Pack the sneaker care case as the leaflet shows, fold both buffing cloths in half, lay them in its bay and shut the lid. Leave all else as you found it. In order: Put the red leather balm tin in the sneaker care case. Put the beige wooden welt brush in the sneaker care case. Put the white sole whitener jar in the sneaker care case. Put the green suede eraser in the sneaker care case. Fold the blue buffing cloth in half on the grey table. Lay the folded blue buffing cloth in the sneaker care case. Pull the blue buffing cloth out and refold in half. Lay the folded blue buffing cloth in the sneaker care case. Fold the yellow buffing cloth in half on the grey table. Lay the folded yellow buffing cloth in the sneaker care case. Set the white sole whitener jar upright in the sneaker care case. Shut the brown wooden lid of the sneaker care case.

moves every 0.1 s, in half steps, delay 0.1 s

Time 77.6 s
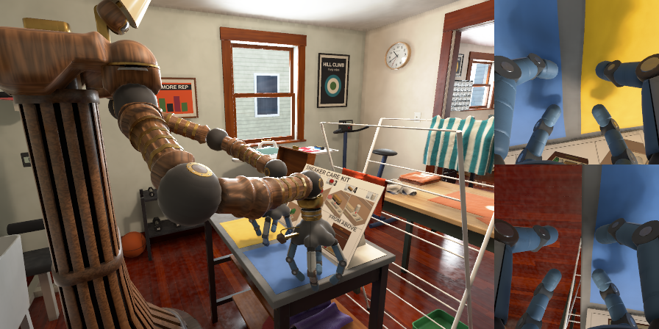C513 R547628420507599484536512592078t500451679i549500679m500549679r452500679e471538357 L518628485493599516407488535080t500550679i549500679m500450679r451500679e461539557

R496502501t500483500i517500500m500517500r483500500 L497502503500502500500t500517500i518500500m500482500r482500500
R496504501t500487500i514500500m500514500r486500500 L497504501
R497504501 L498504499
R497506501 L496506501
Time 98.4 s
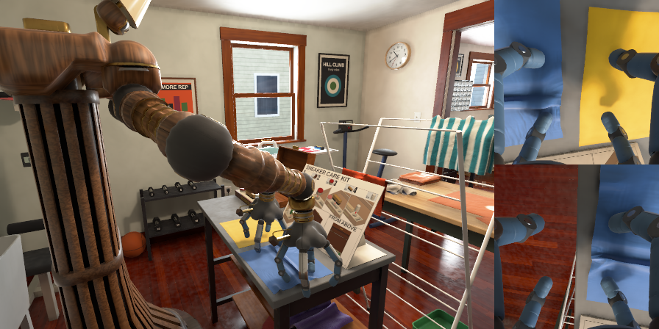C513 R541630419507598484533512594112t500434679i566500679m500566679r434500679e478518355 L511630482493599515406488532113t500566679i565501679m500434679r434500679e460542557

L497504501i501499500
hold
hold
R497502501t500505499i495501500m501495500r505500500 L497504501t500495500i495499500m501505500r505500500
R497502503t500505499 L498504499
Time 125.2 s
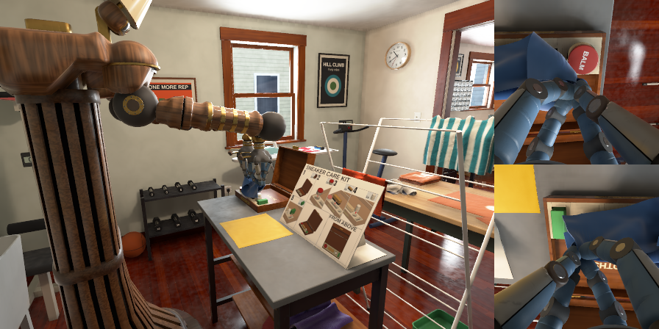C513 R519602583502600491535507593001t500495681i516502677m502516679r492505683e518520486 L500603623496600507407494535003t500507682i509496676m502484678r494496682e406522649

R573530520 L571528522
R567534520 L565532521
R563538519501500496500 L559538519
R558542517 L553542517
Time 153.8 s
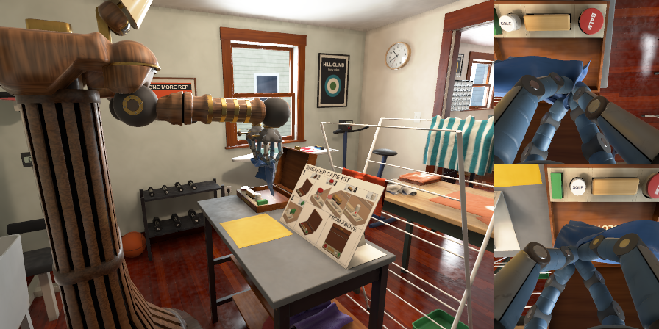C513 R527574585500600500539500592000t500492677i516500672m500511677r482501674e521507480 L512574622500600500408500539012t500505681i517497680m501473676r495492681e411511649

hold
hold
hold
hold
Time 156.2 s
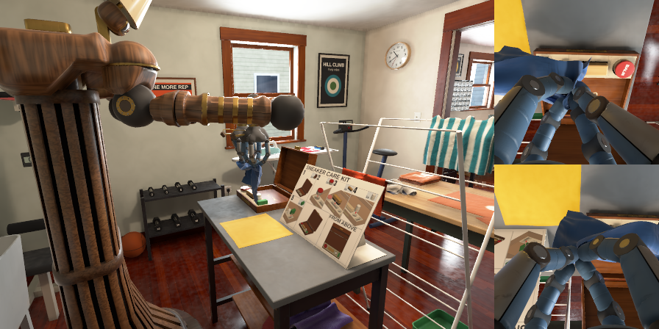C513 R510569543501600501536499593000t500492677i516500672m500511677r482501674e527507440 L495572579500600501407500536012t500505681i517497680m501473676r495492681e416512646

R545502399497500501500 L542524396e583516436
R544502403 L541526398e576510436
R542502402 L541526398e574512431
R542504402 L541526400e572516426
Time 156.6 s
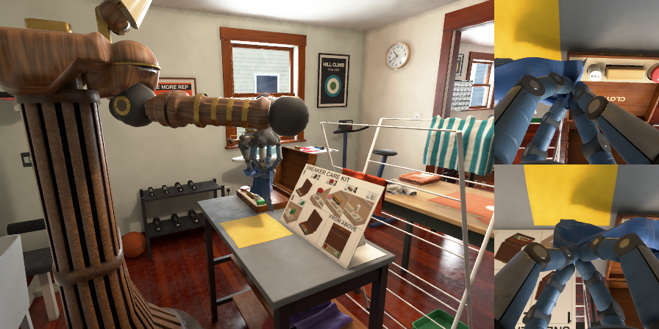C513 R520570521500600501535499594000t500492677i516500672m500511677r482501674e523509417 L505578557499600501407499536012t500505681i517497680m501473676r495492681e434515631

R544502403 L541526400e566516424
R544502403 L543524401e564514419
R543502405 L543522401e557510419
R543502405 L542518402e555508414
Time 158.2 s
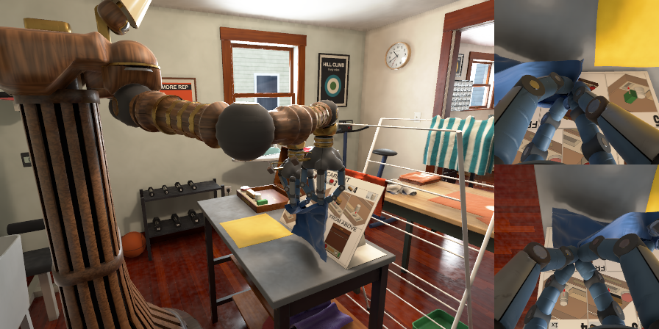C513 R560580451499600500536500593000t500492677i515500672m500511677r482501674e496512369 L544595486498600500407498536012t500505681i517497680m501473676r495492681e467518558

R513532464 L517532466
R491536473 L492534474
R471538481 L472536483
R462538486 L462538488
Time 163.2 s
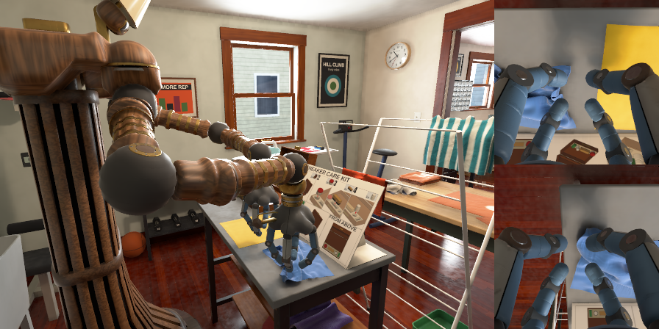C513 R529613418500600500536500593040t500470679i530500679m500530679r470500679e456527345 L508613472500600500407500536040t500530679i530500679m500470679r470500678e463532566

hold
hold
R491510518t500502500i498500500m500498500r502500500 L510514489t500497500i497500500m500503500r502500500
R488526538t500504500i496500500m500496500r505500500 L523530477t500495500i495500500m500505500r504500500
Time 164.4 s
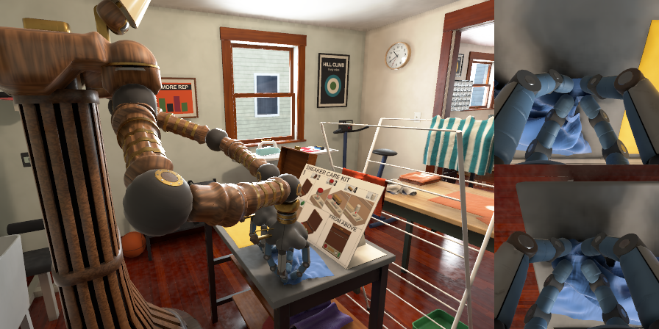C513 R526632429500600500536500593023t500478678i521500677m500521677r480500678e460539351 L515632466499600500406499535020t500521678i520500678m500481678r479500677e461539552

R488504493t500509495i487500493m500486493r514500493e495496496 L482504502
R480500486t500505497i493500496m500493496r507500496 L467502503i502500501
R475496480t500501500i498500500m500499500r501500500 L459504502
R474498478t500499501i501500501m500501501r499500501e487470483 L456504503
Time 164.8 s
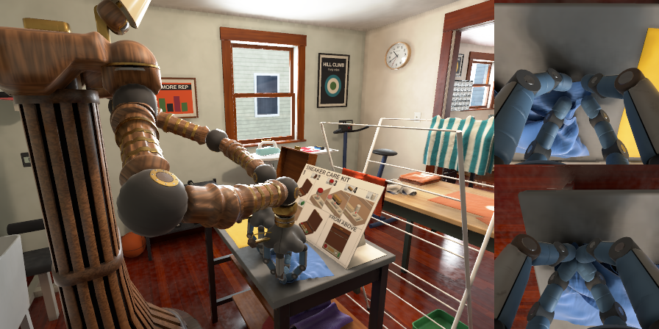C513 R523633426500600500536500593006t500485674i511500673m500511673r490500673e456538349 L511632466501600500406501535029t500522679i522500679m498474680r477500679e461540556

R476498478t500498502i502500502m500503502r497500502e501450481 L454506503m502504499
R476498478t500497502i503500502m500503502r496500502e504444482 L456506503m503505498
R475498480t500497502i504500503m500504503e505444485 L456506503m503507498
R476498478t500494503i511500505m500510505r489500505e505446487 L456506503m503508497
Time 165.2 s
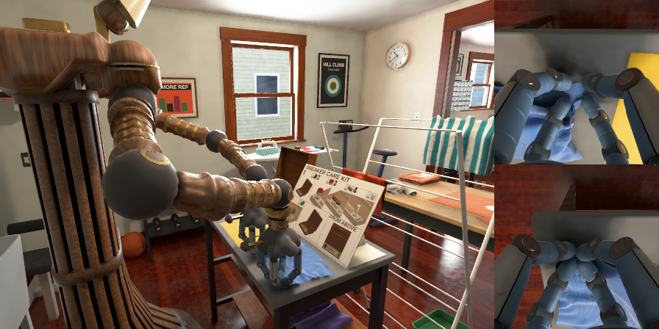C513 R518632421501600500536500593013t500482677i514500675m500515676r487501675e456526345 L503632466501600500406502535030t500522679i522500679m499473680r477500679e460542560

R475500480i512500505m500511504r487499505e502456490 L458506504m503508497
R482502485i508500503m501509504r487497506 L471504502m502508497
R503500503500500500500t500499500i501500500m503506502r489496504e503512503 L504498499500500500500
Rm505504502r490494504
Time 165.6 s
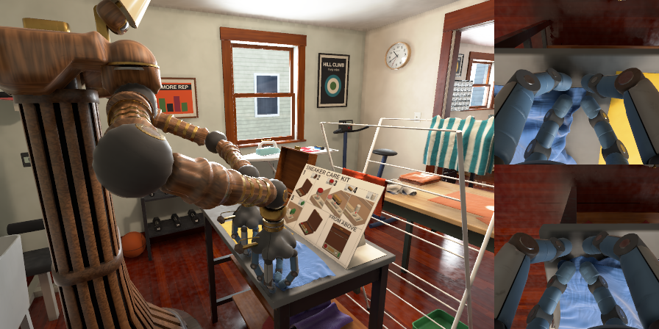C513 R516632419501600501535499594026t500478679i524500680m498524679r478502678e456521344 L499632466501600500406501535022t500522679i522500679m501481677r478500679e459543561

Rm504504502r492495504 Lm499498501
Rm503503502r493497503 Lm499496501
Lm499496502
R494502500r495498502 L493498502
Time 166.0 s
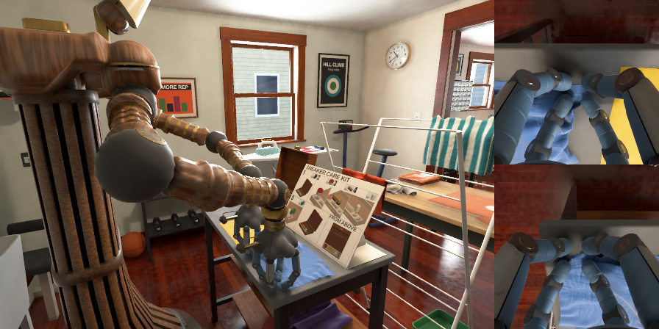C513 R517632420501600501535499594026t500478679i523500679m500524679r475499680e456521344 L500632466501600500406501535023t500522679i522500679m501479678r478500679e459543561

R483506494499500502500m502502501r496498502e513476500 L480500501
R477506487499500504500m503502501r497499502e517462500 L471498502499500502500
R481502489r500497501e512478502 L478496503
R489494496m505499500r502495500e504490499 L491488501m500501499
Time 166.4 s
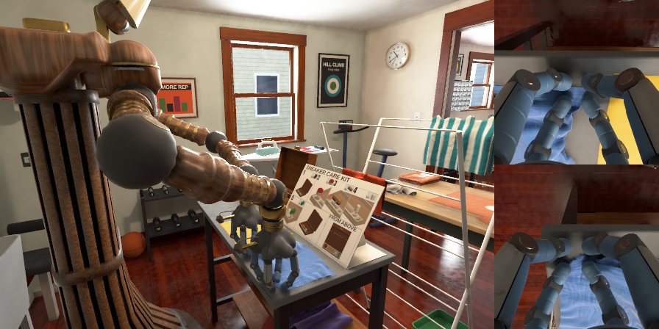C513 R515631418501600500535500594028t500478679i523500679m498526680r472503681e457516343 L497632467501600499406501535026t500522679i522500679m500477679r478500679e459543563

R494478498r503494499e506484500 L498472499
R503458499m502498499r504498499 L498456506
R519442494m498497499r504502498 L499444521
R534440489 L500440534
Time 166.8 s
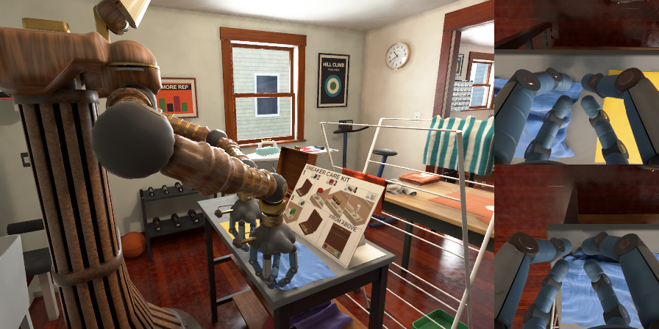C513 R515625417500600500535500594027t500478679i523500679m503524680r475497680e457512343 L496625467500600499406501535025t500522679i522500679m500478679r478500679e460541564

R544450484 L501448543e507470534
R545460480m499499499 L501460545e505472534
R538470484 L502470537502500501500e499488525
R523480489 L500480523e499494515
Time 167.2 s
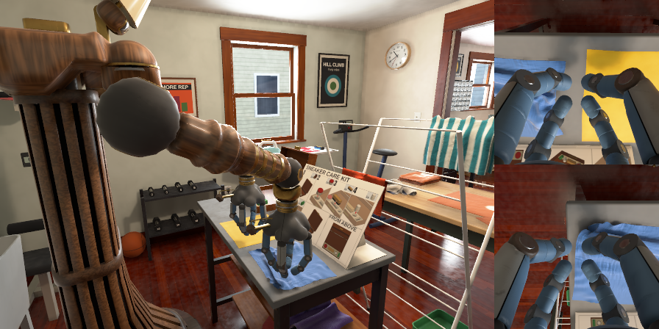C513 R526614413499600500535500594025t500478679i523500679m500522679r477500679e460503343 L497614477501600499406501535025t500522679i522500679m500478679r478500679e460535575

R508490495 L498490512
hold
hold
hold
hold
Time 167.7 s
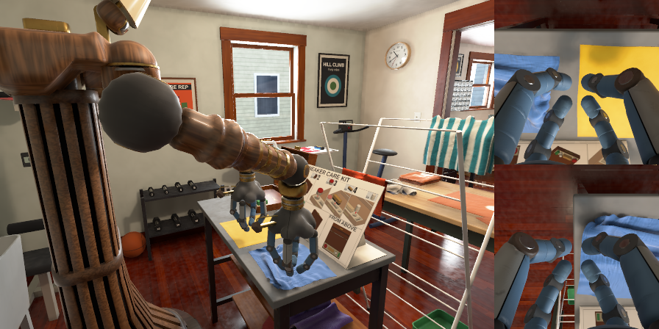C513 R527613412499600500535500594025t500478679i523500679m500522679r477500679e460502343 L497613478500600500406500535025t500522679i522500679m500478679r478500679e460535576

R497500503
hold
hold
R486500510t500501500i499500500r501500500 L526502503t500499500i499500500r501500500
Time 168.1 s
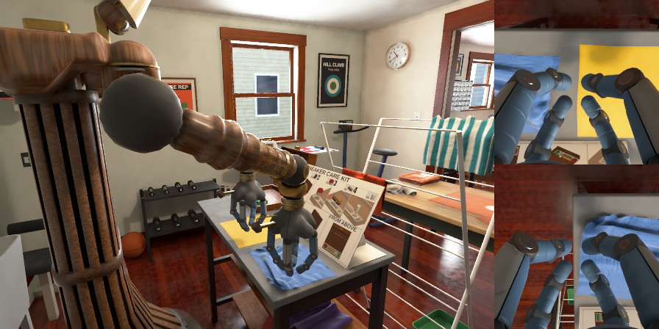C513 R527614413499600500535500594025t500478679i523500679m500522679r477500679e461503343 L497613478500600500406500535025t500522679i522500679m500478679r478500679e460535576

R474504518t500505500i495500500m500496500r505500500 L557504506t500495500i495500500m500506500r505500500
R466508524 L581504506m500509500
R457512529t500505500i495500500m500496500r505500500 L595506507t500495500i495500500m500505500r506500500e514482456
R453518530t500505500i494500500m500495500r506500500 L602506507t500495500i494500500m500505500r506500500
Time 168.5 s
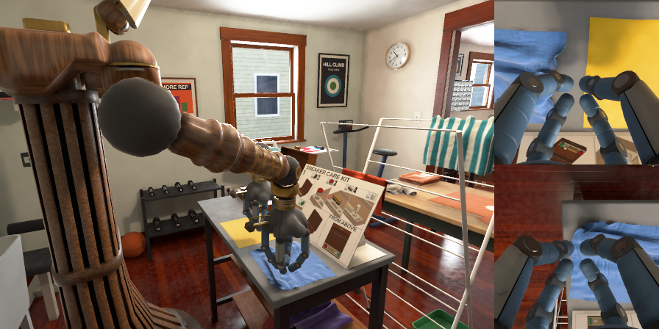C513 R522615417500600500535500594017t500482679i519500679m500519679r481500679e460504343 L511614480499600500406499535015t500518679i518500679m500483679r481500679e461534572

R456524529t500505500i494500500m500495500r505500500 L604506508t500499499i499500499m500501499r502500499
R466532522t500503500m500495500 L604510508t500496498i493500497m500507497r506500497
R480538514t500503498i494500497m500495497r506500497 L597516508t500498500i498500500m500502500r502500500
R489540507t500501500i499500500m500498500r501500500e510526508 L570534506t500497499i495500498m500504498r505500498e501498426
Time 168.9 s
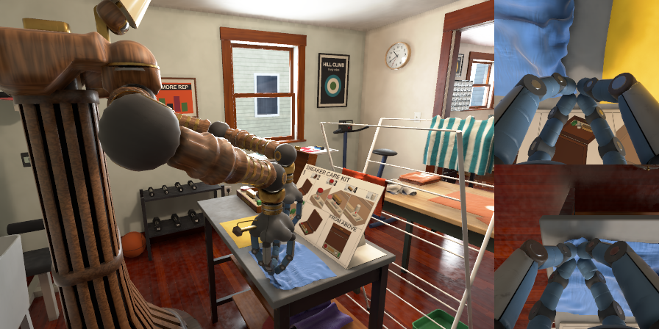C513 R513623422500600500535500594006t500487679i513500679m500513679r487500679e459511343 L537617482498600500406499535006t500513678i513500678m500488678r487500678e464531554

R495536502 L541552504t500494497i489500494m500510494r511500494
R496528501t500500501m500500501 L516554502t500500501i500500501m500500501r500500501
R497522501 L502548501t500499500i497500499m500502499r503500499
R496520501r501500499 L496536501
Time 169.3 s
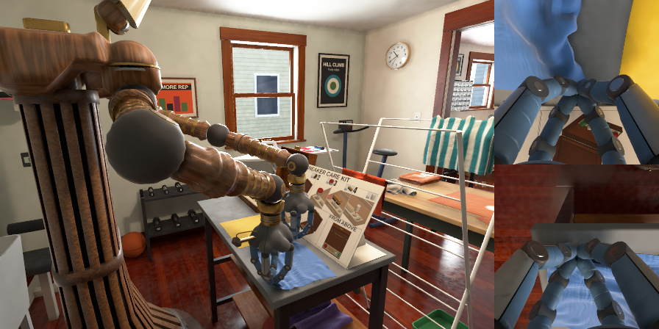C513 R513630422499600500535500594007t500487679i513500680m500513679r486500680e460514344 L543628482499600500406499535006t500513678i513500679m500488678r487500679e463533546

R497518501 L496524501t500499500i500499500m500499500r499500500
R500514500 L497514501t500500501i501500500m500499501r499500500
R499510497i499500499 L497506501
R496510492m499500500r498501501 L496504505
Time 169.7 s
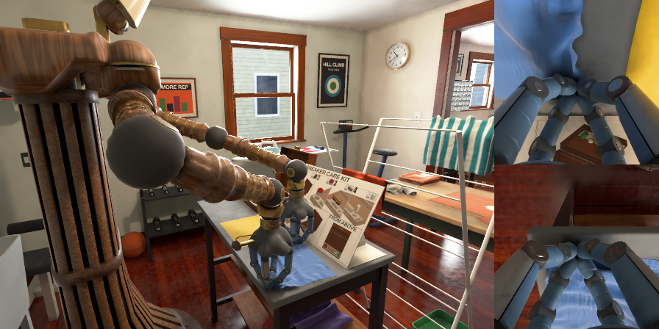C513 R513632423500600500535500594006t500487679i513500680m501513679r488499678e460517345 L543632482500600500406500535006t500512679i513500679m500487679r487500679e462536543

R494510487 L497506509
R492510482 L496506516t500501500i499500500
R491510478r498500502 L494504517r500500501
R490512475m498496499r497499502 L494504517m497500500
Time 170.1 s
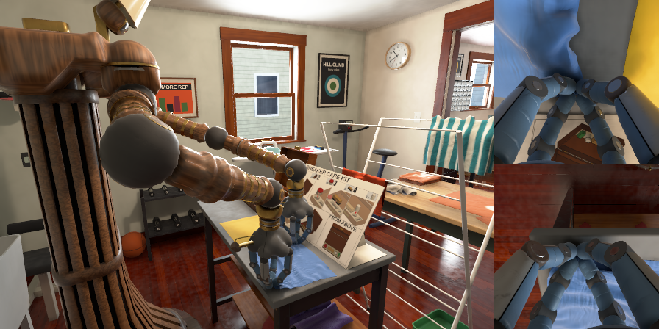C513 R513632421500600501535499594010t500487679i513500679m501517680r488501678e458516344 L543632484501600499406501535006t500512679i514500679m503487679r487499678e462536545

R490512475m498493498 L494504517r500501501
R489514472m498490497r498497502 L496504518m496501501
R489516471m498486495 L496504518t500501501
R488518470m498482493e506488500 L494504517i498500500
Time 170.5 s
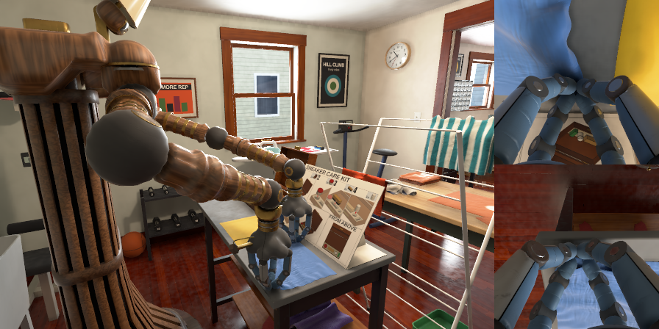C513 R512631419501600503535497594019t500487679i513500679m501525684r486500680e455515342 L543632486501600499406501535006t500513679i514500679m502487679r488500679e462536549

R488518470m497477490r501500499e519480505 L495506515m495500500
Rm497473488 L496506511t500501500i499500499r499501500
R491518478m497468485 L497504509502500501500m494500499
R492510482m497466483r501500499e526490510 L497496508i499500499e503490497
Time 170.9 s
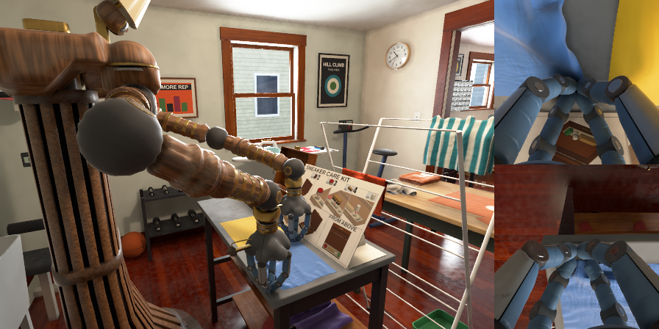C513 R510631416501600504535496594013t500487679i513500679m500520682r486500680e453511341 L542632488501600499406501535006t500513679i514500679m501488679r488500679e462537551

R495496490m498473485e533474510 L496484505
R501480498e527472508 L489464500
R504472499m500500499e514476503 L477448498t500499500m502500500
R506466496m501509505 L460438494r501499500
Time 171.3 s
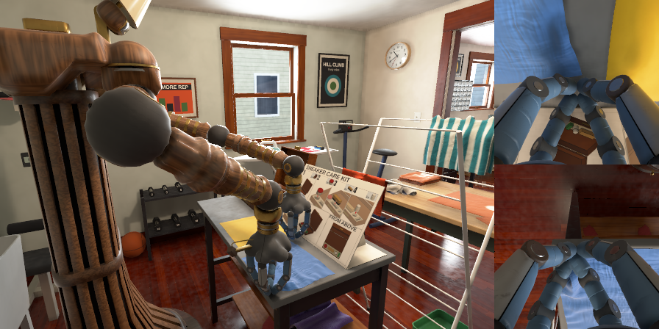C513 R511629414500600500535500594000t500486680i515499680m499501673r484499680e456505342 L541625488501600500406501535008t500514679i513500679m498487679r486501679e463533557

R508462495i498501499m501511506 L438442482
R519458494t500501499m501510505 L420462475
R525460494 L408482471e497502526
R532464499 L405494468e495506519
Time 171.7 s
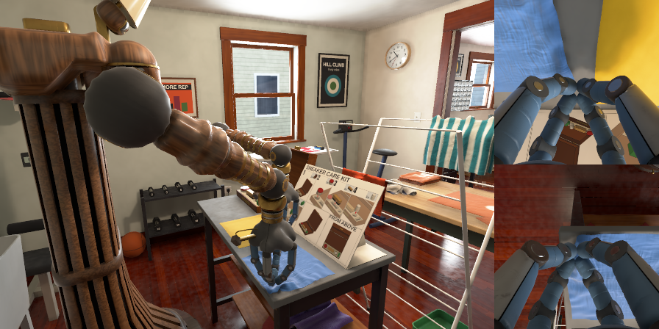C513 R515621413500600500535500594005t500487679i514500680m500511678r486499680e457501342 L527617484501600500406501535007t500513679i513500679m499487679r487500680e463532565

R533470502m500501501 L405496468e493512512
R531476503 L407496470e495512509
R523480502 L414496473
R516484502 L433496480
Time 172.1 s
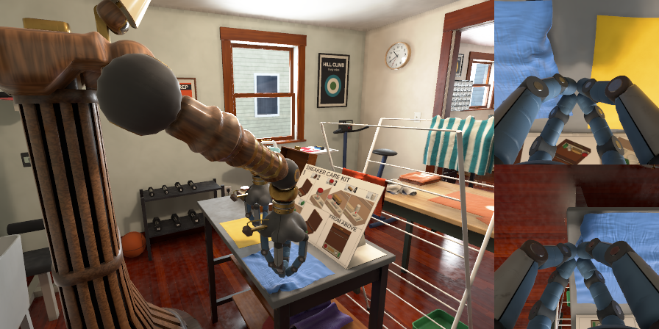C513 R522615413499600500535500594007t500487679i514500679m500513679r486500679e461496344 L506616476501600500406501535007t500513679i513500679m499487679r487500680e461534571

R512488502 L452496485
R506494502 L474498490
hold
hold
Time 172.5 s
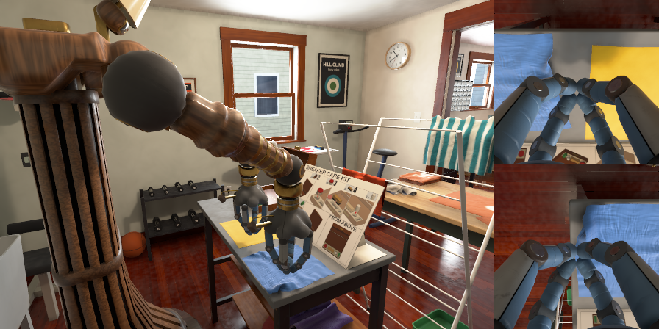C513 R524614413499600500535500594006t500487679i514500679m500513679r486500679e462495344 L499616474501600500406501535007t500513679i513500679m499487679r487500680e461536571

hold
R507502505496500499500t500497500i502500500m500502500r498500500 L508502501504500501500t500502500i502500500m501498500r498500499
R518508509492500497500t500492500i508500500m500508500r493500500 L520506499506500502500t500508500i508500500m501492500r492500499
R529512513491498495500t500487500i513500500m500513500r487500500 L529508496509498505500t500513500i513500500m500487500r487500500
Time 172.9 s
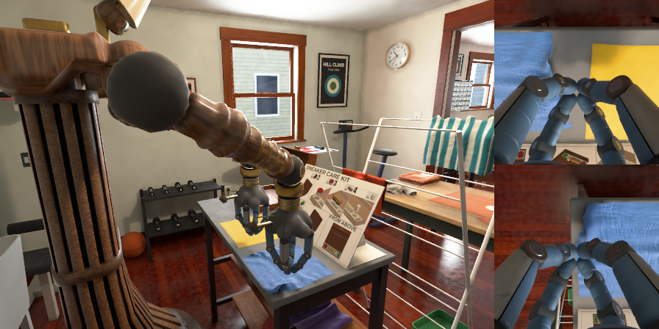C513 R526615414500600497535502594012t500484679i515500679m500515679r485500679e465496346 L502616474499600502406499535012t500516679i515500679m500485679r485500678e461535568

R537516516489498494500t500484500i517500500m500517500r483500500 L534510493511498506500t500516499i517500500m500483500r483500500
R541520515488498493500t500483500i518500500m500519500r481500500e560514533 L541512494513498505500t500517499i519500500m500482500r482500500
R541522517488498493500t500482500i519500500m500519500r481500500 L542516496513498505500t500518500i519500500m500481500r481500500
R535524515489498494500t500482500i519500500m500519500r481500500 L534522495512498502500t500518500i519500500m500481500r481500500
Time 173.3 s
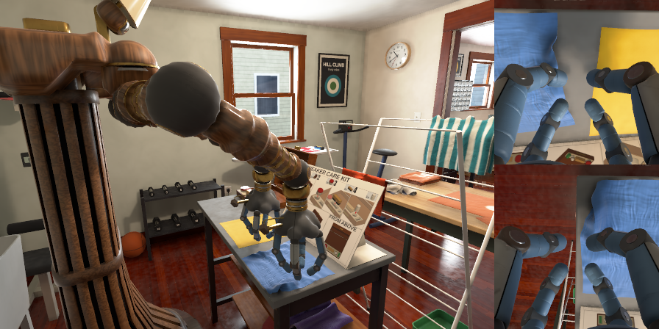C513 R536619417505599489534509594053t500463679i536500679m500536679r464500679e477499352 L511620473494599511406490533053t500537678i536500678m500465678r465500678e463533555

R528528512491498495500t500487500i514500500m500514500r486500500 L523528496508500501500i514500501m500486501r486500501e499498444
R514532507493500495500 L511528498504500499500t500507500e497502461
R505530504 L506526500m500496500r496500500e497508473
R501524504 L499524502
